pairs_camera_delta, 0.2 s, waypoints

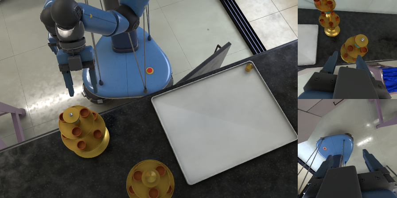R -346 -211 1225, 0 37 93, -100 7 -3, 94. L -192 -28 838, 9 88 47, -99 14 -7, 59. Base. Camera 1062, 0 -37 -93

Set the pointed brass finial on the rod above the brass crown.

R: position x=+0 y=+0 z=+0 rotation rx=+0.0 ry=-0.1 rz=+0.0 | L: position x=+41 y=-11 z=+33 rotation rx=+0.2 ry=+2.4 rz=+5.3 | base forward=+0 left=+0 turn_left=+0.0
